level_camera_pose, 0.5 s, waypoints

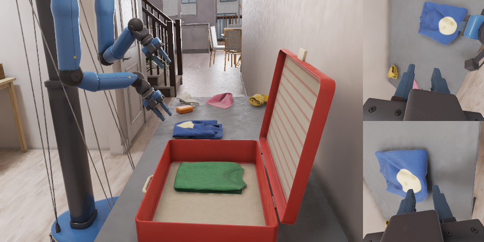R -96 485 1502, 58 81 -6, -81 58 9, 34. L -90 246 1596, 59 81 -7, -80 59 9, 34. Base. Camera 574, -1 32 95, 100 4 0
R476621626558581494419558509034 L477562649559581493420559509034 B500500500

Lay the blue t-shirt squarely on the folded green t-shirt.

R477620619552586498416550481058 L481568652554584494416554510060
